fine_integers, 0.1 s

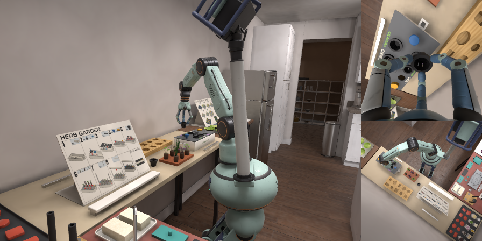R 337 -416 187, 0 1 -100, 98 -20 0, 41, tips 0 -29 146, 25 15 146, -24 14 146. Base. Camera -85 1150 517, 27 -94 -19, -96 -28 3
33660,-41552,18704,-24326,-19797,-136,4148,0,-2929,14601,2521,1453,14593,-2413,1388,14583,0,0,0

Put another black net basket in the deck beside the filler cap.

32480,-47778,17604,-24456,-19786,-113,2682,0,-2059,14338,1355,815,14175,-1320,780,14162,3,-1,0
